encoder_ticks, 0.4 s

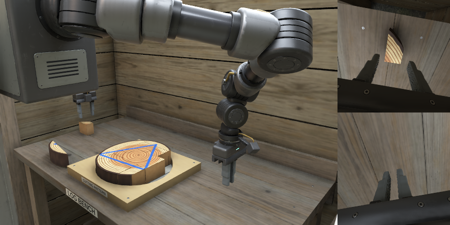R joints 77 50 -114 104 -58 -16 52, 429 -361 109, 0 0 -100, -100 1 0, 14. L joints 71 51 -101 56 -62 4 2, 524 553 109, 0 -1 -100, 100 -8 0, 57. Torso joints 944. Base. Camera -260 -764 556, 70 65 -29, 68 -74 -1
2925,2617,748,3233,1385,1867,2642,14,2858,2632,904,2689,1338,2094,2074,57,944,0,0,2048

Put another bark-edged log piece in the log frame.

2925,2617,748,3233,1384,1867,2643,14,2855,2632,909,2669,1335,2097,2093,57,944,0,0,2048
